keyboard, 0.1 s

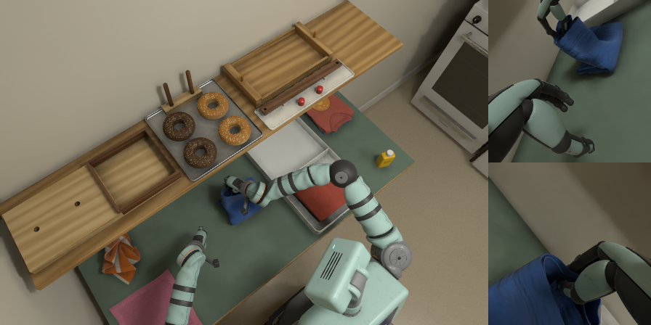R -66 1345 566, -23 95 20, -72 -30 62, 0, tips 14 35 103, 17 48 105, 4 47 105. L -160 1358 347, -1 100 0, -3 0 -100, 55, tips 13 -5 105, 18 -73 105, 3 -73 105. Base. Camera 1473, -1 89 45, 100 1 0

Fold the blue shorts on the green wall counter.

R> a6 f7 w8 j1 x1
